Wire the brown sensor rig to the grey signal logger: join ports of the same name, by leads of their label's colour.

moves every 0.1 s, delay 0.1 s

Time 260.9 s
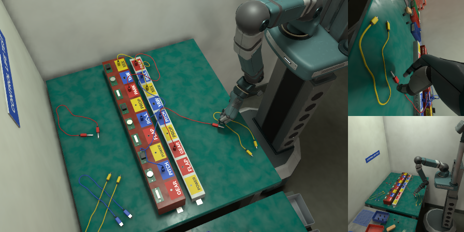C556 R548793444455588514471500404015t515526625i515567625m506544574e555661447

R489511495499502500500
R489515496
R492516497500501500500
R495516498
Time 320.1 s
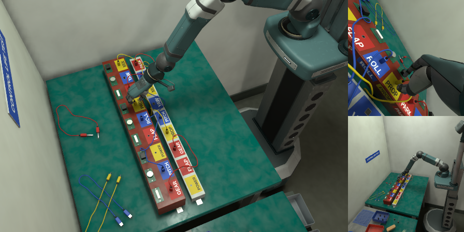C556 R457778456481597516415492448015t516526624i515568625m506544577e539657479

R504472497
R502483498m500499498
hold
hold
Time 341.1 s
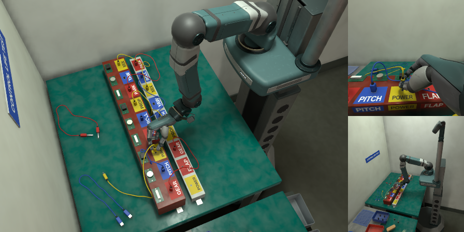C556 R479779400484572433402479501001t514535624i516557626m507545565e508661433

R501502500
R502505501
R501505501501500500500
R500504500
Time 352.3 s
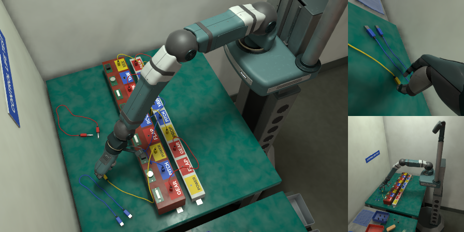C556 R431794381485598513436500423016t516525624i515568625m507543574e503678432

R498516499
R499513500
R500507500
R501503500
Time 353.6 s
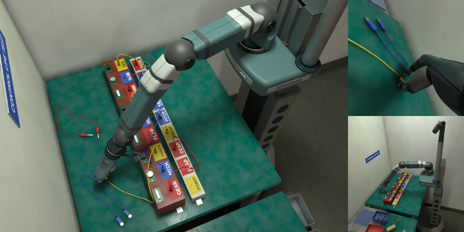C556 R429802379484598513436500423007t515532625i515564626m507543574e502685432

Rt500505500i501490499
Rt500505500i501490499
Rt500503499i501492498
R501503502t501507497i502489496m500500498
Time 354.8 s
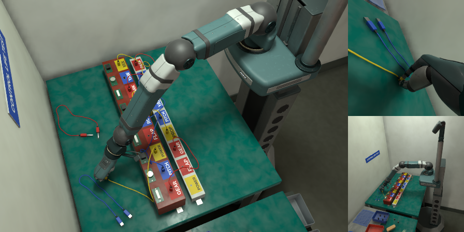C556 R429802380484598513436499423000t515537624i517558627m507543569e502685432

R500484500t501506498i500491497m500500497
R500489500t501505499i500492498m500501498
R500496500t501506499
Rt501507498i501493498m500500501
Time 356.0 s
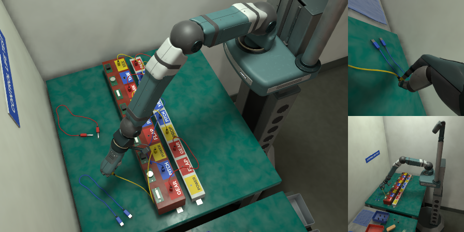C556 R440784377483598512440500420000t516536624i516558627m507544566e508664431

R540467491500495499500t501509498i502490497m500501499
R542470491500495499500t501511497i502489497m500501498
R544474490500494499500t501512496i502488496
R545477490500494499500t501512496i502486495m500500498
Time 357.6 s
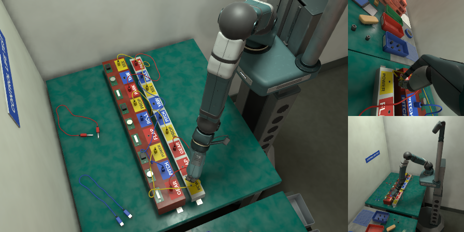C556 R514778370484599505473500404000t516537625i516558626m507545563e539643418

R506527500t499508498i501490497
R501520499t499506499i501492498m500500501
R499510499m500500502
Rt499506498m500500503
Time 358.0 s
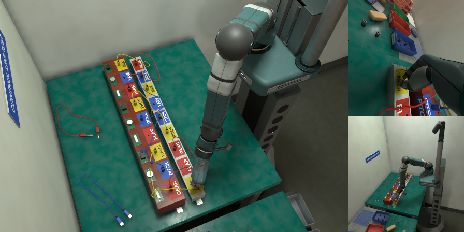C556 R518792371484599504475500403000t517536625i516558626m507545563e537653412

Rt499507497i502491497
Rt499509497i502490497
R500502501500499501500i502489496m500500499
R501503501501494504500m500500498
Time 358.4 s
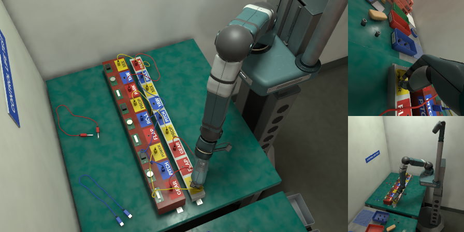C556 R518793371484599504475500403000t517536625i516557626m507545566e537654412

R502503501502489508500
R502504502502487510500i501490497
R502505502502487510500t499508498i501491497
R502505501502487510500t499507498
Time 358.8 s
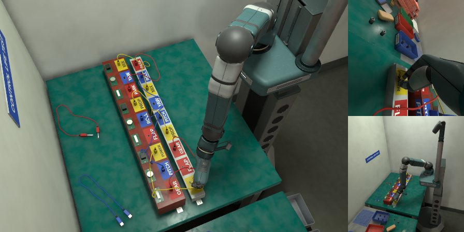C556 R518793371474596502488499401000t517536624i516557626m507545564e538654411

R502506501501487511500m500500501
R502506502500487512500t499506498
R502506502500488512500
R502506502499488512500
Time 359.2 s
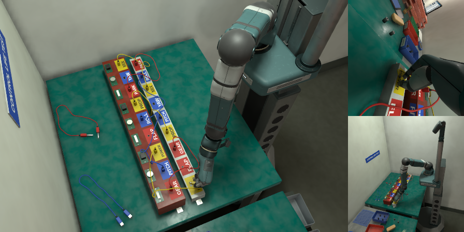C556 R519793371458591496508499400000t517537624i516558626m507545565e539656410

R502506502498489513500
R502506502498489513500m499500501
R502506502498490513500
R502506502497490513500
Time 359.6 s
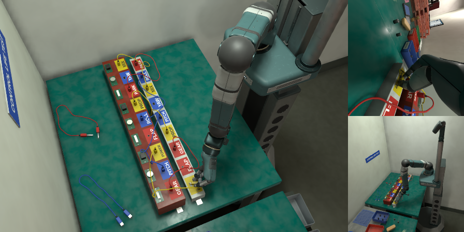C556 R519793371443581485524499403000t516537624i516558626m507545565e539660408

R502506502496491514500
R502506502496491514500
R502506502495492514500
R501506502495493514500
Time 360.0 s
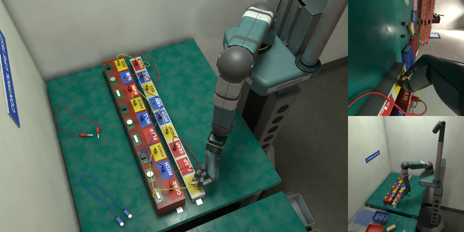C556 R519793371430566472537500407000t516537624i516558626m506545566e540668405

R501506502494494514500
R501506502494494515500
R501506502494495514500
R501504501496497508500
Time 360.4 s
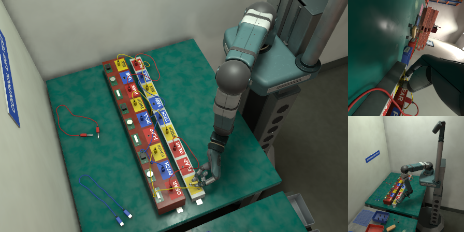C556 R519794372422549461545499411000t515537624i516558626m506545566e540679403

R500503500499499503500
R500502500
hold
Rt501508498i502489497
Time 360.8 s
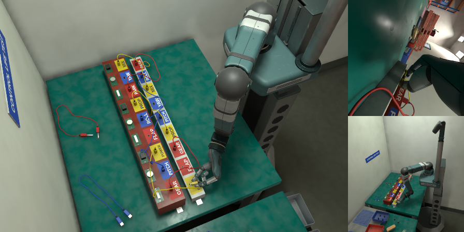C556 R519794372419539456548500412000t515536624i516558626m506545566e540684402

Rt501511497i502486496m500500499
Rm500500498
R500498500i502485495
R500493500m500500498
R500485500
R500480500t501509497i502489496
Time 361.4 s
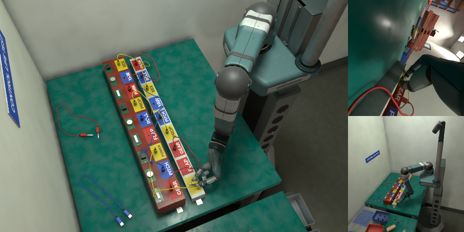C556 R519793372419539456548500412000t515536624i516557626m506545564e540682402

R500485500t501506498i501492497m500500501
Rm500500502
Ri501493498
Rm500499502
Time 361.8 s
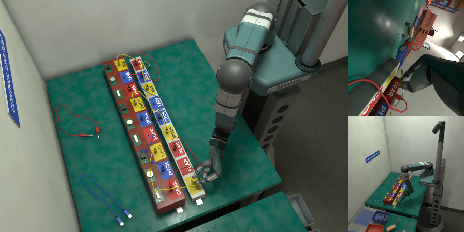C556 R520787372419539456548500412001t514535625i516557626m506545564e540676403

R500500500500501499500t501508498i501492498
R499497500498503493500t501509498i501491497
R498495499497506487500
R498495499496507484500m500501499
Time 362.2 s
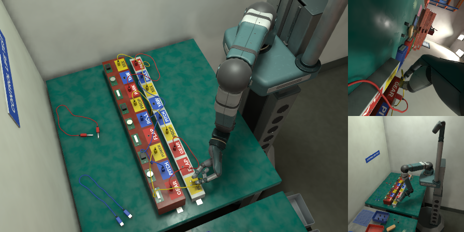C556 R519787372420542457546497411000t515535625i516557626m506544566e540675403

R498496499496507483500
R498496499496508483500
R497497500496508484500
R497497500496508484500
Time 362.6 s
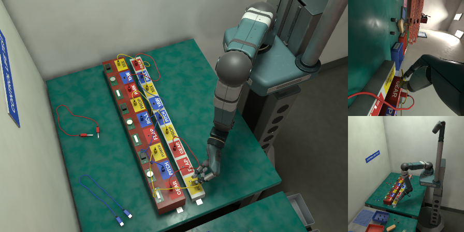C556 R519786371429559463533482408001t514535625i516556626m506545565e539669405

R497497499496508484500
R497497499495508485500
R497498500495509485500
R496498499496509484500
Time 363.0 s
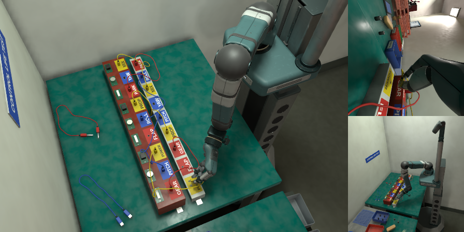C556 R518785371439571466518471406001t514535625i516556626m506545565e538665407

R496498499496509485500
R497498500495509485500
R497499500495509485500
R496499499495509485500
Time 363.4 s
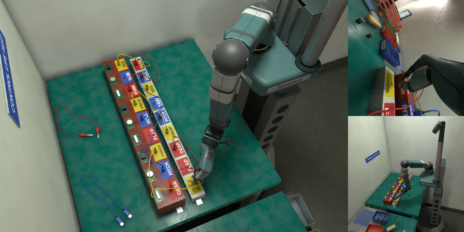C556 R517785371452582469497463407001t514535625i516556626m506545565e536662409

R496499499495510485500
R496499500496510485500
R497500500496510486500
R497500500495510486500
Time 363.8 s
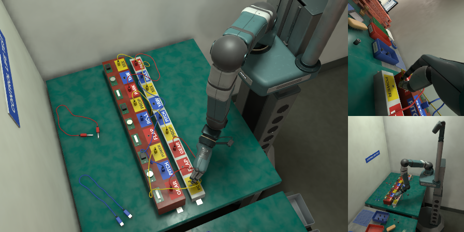C556 R516785371470590468472460413001t514535625i516556626m506545565e535660410

R496500500495510486500
R496500501495510486500
R496500501495511486500
R497501501495511486500
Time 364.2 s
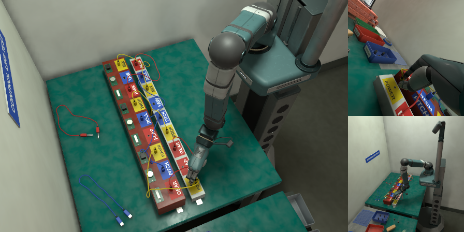C556 R515785371485592465451462422001t514535625i516556626m506545565e533659411

R497501500495511486500
R497502500495511486500
R496501501495511486500
R496502501495511486500
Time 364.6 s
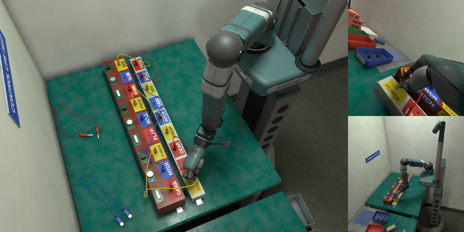C556 R515785370499591459431470434001t514535625i516556626m506545565e532659412

R497502501495511487500
R498503501495511487500
R498503501495511487500
R497503501495511487500
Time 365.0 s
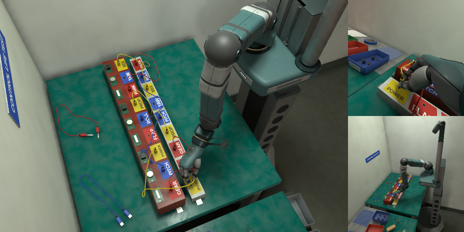C556 R514786370510587451416481449001t514535625i516556626m506545565e530660413

R498504501495511487500
R499503501497507492500
hold
hold
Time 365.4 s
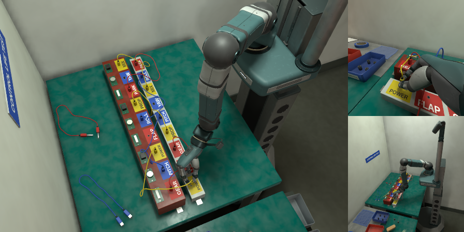C556 R514788370517581444407494463001t514535625i516556626m506545565e530661413

R500502500
R500504500
R500505500
R500504500
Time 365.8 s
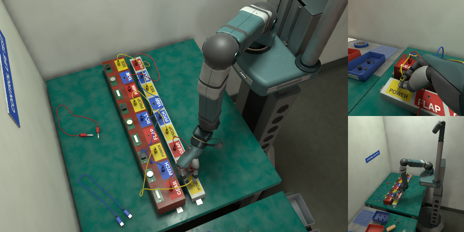C556 R513789370517581444407494463001t514535625i516556626m506545565e529662413

R500502499
R501502498
R502502499500500500500t502511497i502491497m500500499
R503501501t502512496i502489496
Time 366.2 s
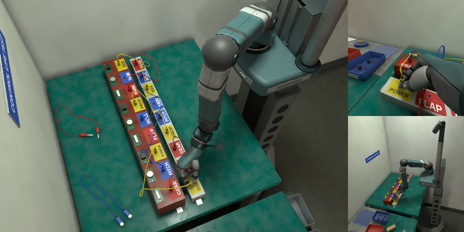C556 R514790370518581443407494463001t515535625i516556626m506545565e529663412

R502501504t502514496i502488496m500500498
R500501505t502515495i502486495
R497501504500501500500t502513496i501488496
R495501501t502514495i502486495
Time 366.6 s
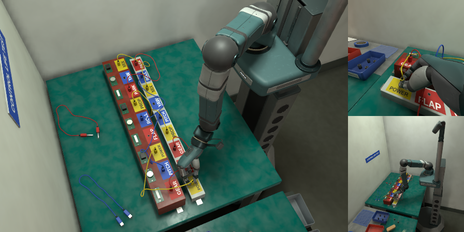C556 R514790371517581443407494463000t514535625i516556626m506545564e529663412

R496501497t502516495i503485495
R497501495i503484494
R500501495
R503502496500499500500
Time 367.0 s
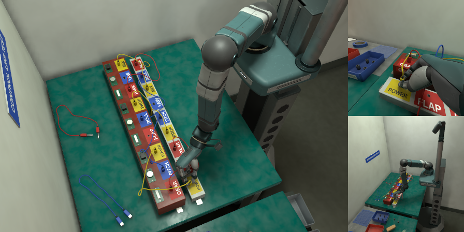C556 R513790370517581443407494463000t515535625i517556626m506545563e529663412

R504502499
R504502502
R502502504
R499503505
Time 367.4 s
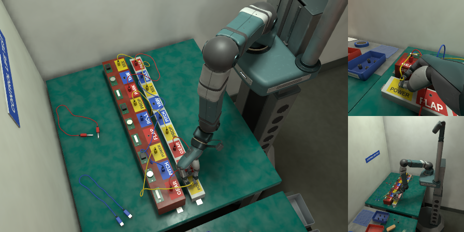C556 R514790370518580443408494462000t515536625i517556626m506545563e529663412

R497503503500501500500
R496503501
R496503498
R497503496
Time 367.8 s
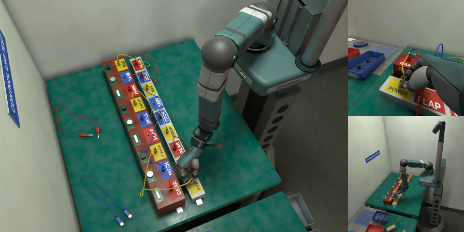C556 R513790371517580443407494463000t514535625i517555626m506545563e529664412

R500503497
R501504499
R501504500
hold
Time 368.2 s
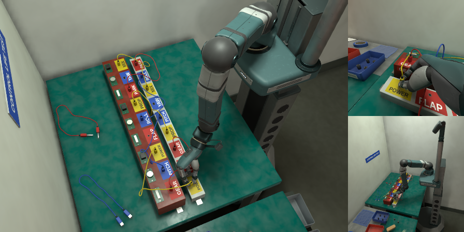C556 R513791370517580443407494463000t515535625i517556626m506545563e529664412

R500503500
hold
Rt502520493i503482492
R499504501t503527489i504474488
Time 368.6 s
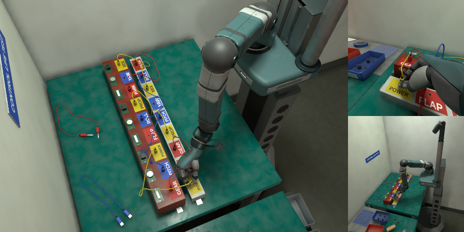C556 R514791370517580443407494463000t515535625i517556626m506545563e529664412

R499506501t503528488i503473487
R499506500t503528488
R499507499
R498507499
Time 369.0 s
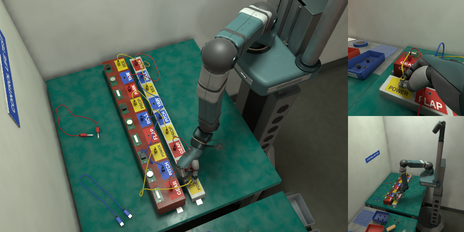C556 R513792371517580443407494463000t515536625i516556626m506545563e529665412

R497505499
R498505499
R500505498
R501505499
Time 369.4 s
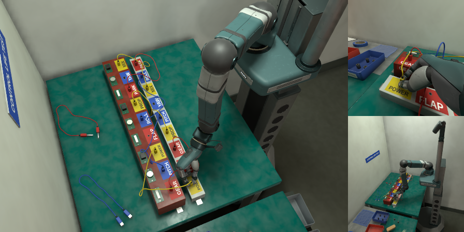C556 R513792370517580443407493463000t515535625i516555626m506545563e529666412

R502505501
R501506502
R500506504
R498506503
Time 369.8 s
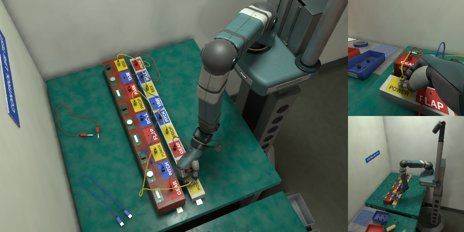C556 R514792370517580442407493463000t516536625i516556626m506545563e529666411

R497506503
R498506502
R500506500
hold
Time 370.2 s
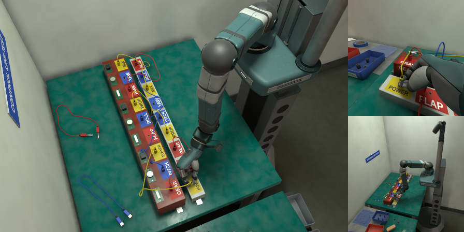C556 R513792370517580442407493463000t516536625i516555626m506545563e528666411

hold
R499508501
R499509501
hold
hold
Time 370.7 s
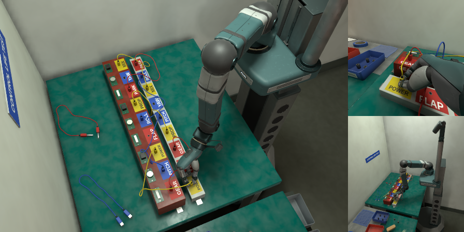C556 R513792370517580442407493463000t516536625i516555626m506545563e528666411

R499504500
R500500500
R500500500t501519493i503482492m500500502
Rt501503498i501499498m500497504
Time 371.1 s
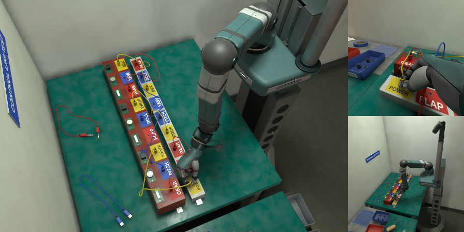C556 R514792370517580443407494463000t515536625i516555626m506545563e529665412

Rt500492499i499510499m500499509
Rt500490500i499512500m500499508
Rt500490500i499512500
Rt500495500i499506500
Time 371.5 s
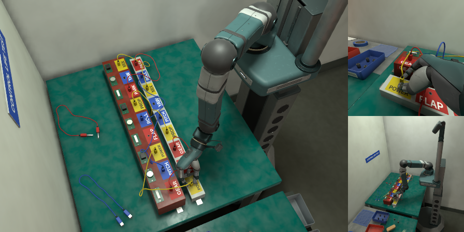C556 R513792370517580443407494463011t515529624i515565625m506543572e529665412

Rt500499500i500501500m500500502
R499499501
R499493503
R498486506500501500500i500499500
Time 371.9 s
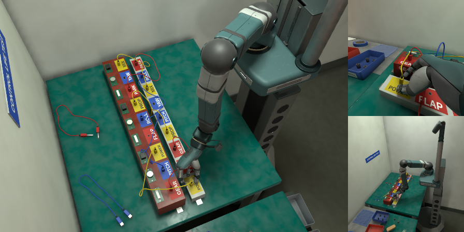C556 R513792371517580443407494463015t515526624i515568625m506543574e529665412

R498479509500502500500
R497473511500502500500
R497472511500502500500
R497474510500502500500
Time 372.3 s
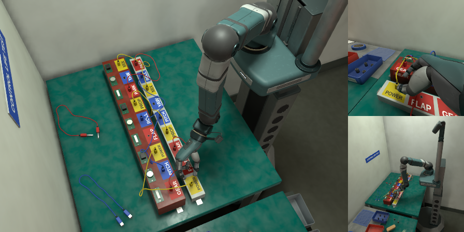C556 R512781375516580443406494466015t515526624i515568625m506543574e529656415

R498484506
hold
hold
hold
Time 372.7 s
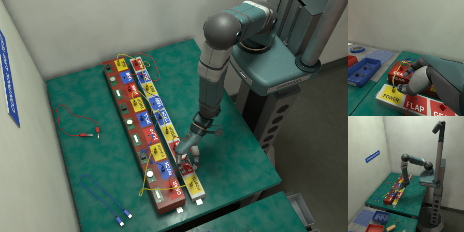C556 R511776377515580443406494467015t515526624i515568625m506543574e530649419

R496486503501501500500t500496500i500504500
R490473508501503500500
R479470516501506499500
R468474522502509499500
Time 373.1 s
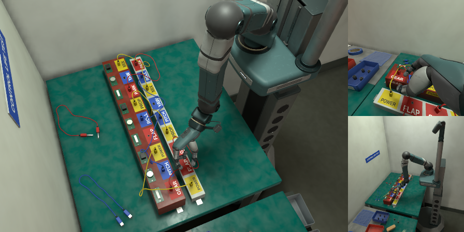C556 R509770378514581443405494469019t515524624i515570625m506543574e530643423

R462481527502511499500
R459488529502511499500
R457493530502512499500
R456497531502512499500
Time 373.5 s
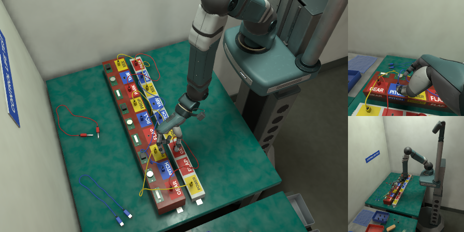C556 R494761389506582443401496484021t515522624i515572625m506543574e527634435

R456501532502512499500
R456503532502511499500
R456505532502511499500
R456507532502511499500
